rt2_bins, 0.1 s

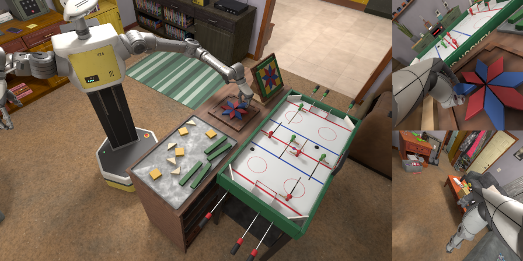R 376 -367 437, -1 0 -100, 91 -42 0, 104, tips 9 -10 133, 25 112 135, 7 113 135, -11 113 131. L 451 777 47, 1 0 -100, -97 -26 -1, 18, tips 14 -26 134, 17 -73 135, 7 -48 70, -11 -46 62. Base. Camera 1293 -21 1129, -56 30 -77, 46 89 0

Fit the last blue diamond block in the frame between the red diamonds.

0 128 128 128 128 128 128 0 128 128 128 128 128 128 128 128 128 128 128 128 128 128 125 128 128 128 248 128 128 128 128 128 128 128 128 128 128 128 128 128 128 128
